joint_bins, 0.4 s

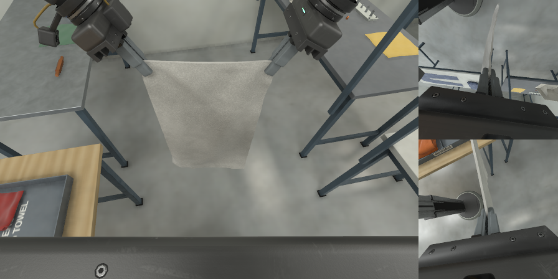R joints 132 35 -116 118 -45 31 -86, 461 -125 547, 0 43 -90, 100 0 0, 3. L joints 113 40 -87 117 -66 28 90, 460 128 547, 0 -49 -87, 100 0 0, 3. Torso joints 939. Base. Head 0 58. Camera 120 0 820, 53 0 -85, 0 -100 0

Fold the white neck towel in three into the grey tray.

128 128 128 128 128 128 128 0 128 128 128 128 128 128 128 0 128 205 128 128 128 128
